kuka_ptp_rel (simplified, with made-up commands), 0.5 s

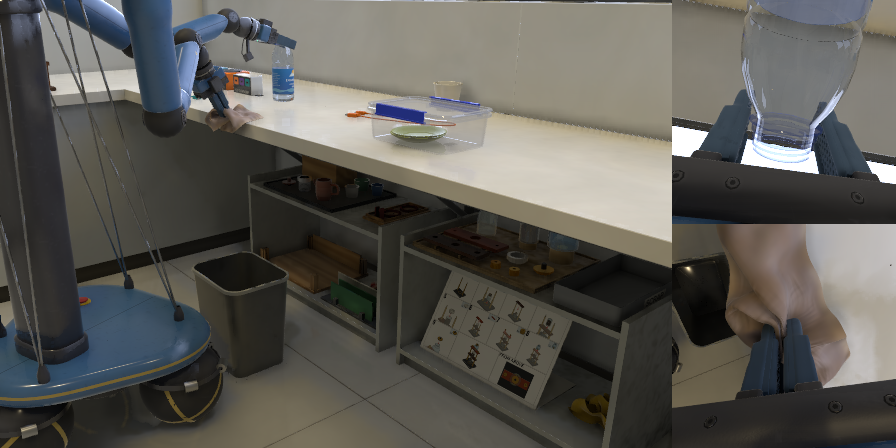R joints -30 6 120 -21 -105 129, 484 -70 770, 45 -14 -88, 84 -28 47, 8. L joints -14 50 56 19 -37 -19, 865 -30 937, 84 -42 -34, 44 90 0, 55. Torso joints 508. Base. Camera -976 -1330 1091, 81 49 -33, 52 -86 0

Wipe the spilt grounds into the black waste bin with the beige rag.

R: PTP_REL {A1 -4.27, A2 -3.69, A3 5.33, A4 -2.80, A5 -2.88, A6 4.40}
R: GRIP(4.1)
L: PTP_REL {A1 0.00, A2 -0.19, A3 0.41, A4 -0.06, A5 -0.16, A6 0.08}
L: GRIP(51.8)
